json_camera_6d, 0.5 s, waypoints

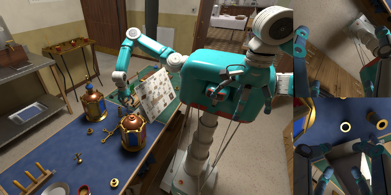R -134 37 1035, 13 74 66, 20 -67 71, 50, tips 0 -32 123, 31 0 124, 0 32 123, -31 0 123. L 276 15 453, 1 80 60, -86 -30 41, 126, tips 0 73 123, 73 0 123, 0 -73 123, -73 0 123. Base. Camera 1645, -1 -80 -60
{"right": {"position": [-0.134, 0.037, 1.035], "rotation": [-0.971, -0.038, 0.236, 0.200, -0.673, 0.712], "gripper": 0.050, "thumb": [0.000, -0.032, 0.123], "index": [0.031, 0.000, 0.124], "middle": [0.000, 0.032, 0.123], "ring": [-0.031, 0.000, 0.123]}, "left": {"position": [0.276, 0.015, 0.453], "rotation": [-0.507, 0.521, -0.687, -0.862, -0.301, 0.408], "gripper": 0.126, "thumb": [0.000, 0.073, 0.123], "index": [0.073, 0.000, 0.123], "middle": [0.000, -0.073, 0.123], "ring": [-0.073, 0.000, 0.123]}, "base": [0.000, 0.000, 0.000]}

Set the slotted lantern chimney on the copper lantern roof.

{"right": {"position": [-0.136, 0.136, 1.123], "rotation": [-0.970, -0.030, 0.242, 0.198, -0.679, 0.707], "gripper": 0.050, "thumb": [0.000, -0.032, 0.123], "index": [0.031, 0.000, 0.124], "middle": [0.000, 0.032, 0.123], "ring": [-0.031, 0.000, 0.123]}, "left": {"position": [0.276, 0.015, 0.453], "rotation": [-0.507, 0.520, -0.687, -0.862, -0.301, 0.409], "gripper": 0.126, "thumb": [0.000, 0.073, 0.123], "index": [0.073, 0.000, 0.123], "middle": [0.000, -0.073, 0.123], "ring": [-0.073, 0.000, 0.123]}, "base": [0.000, 0.000, 0.000]}
